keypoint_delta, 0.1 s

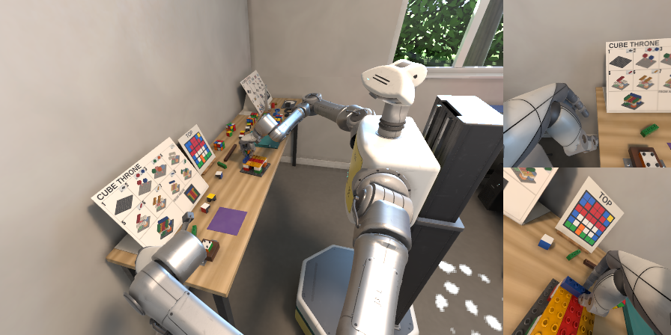R -62 638 1048, 0 100 10, -88 -5 47, 2, tips 16 37 133, 18 62 135, 7 48 68, -11 46 60. L -269 548 378, -1 87 49, 100 -1 3, 25, tips 14 -22 134, 16 -79 136, 7 -47 80, -11 -43 71. Base. Camera 711, -4 56 82, 100 7 0

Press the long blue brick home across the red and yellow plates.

R500500500496499502504500498t500500499i499501500m500500500r500499500 L500500500t500501500i500500500m500500500r500500500 B500500500
